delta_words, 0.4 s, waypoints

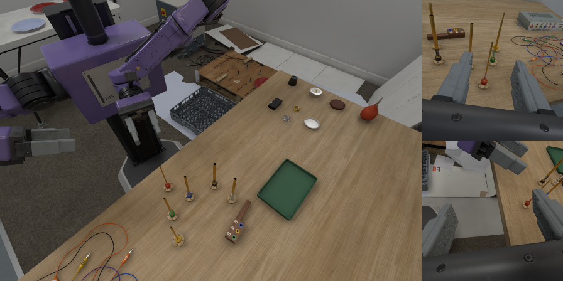R -347 379 297, 76 47 44, 63 -41 -65, 94. L -172 421 344, 44 24 -87, -89 0 -45, 50. Camera 572, 0 79 61, 100 0 0

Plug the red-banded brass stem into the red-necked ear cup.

R right 0 tipaway 0 L left 2 up 7 away 4 tipaway 0
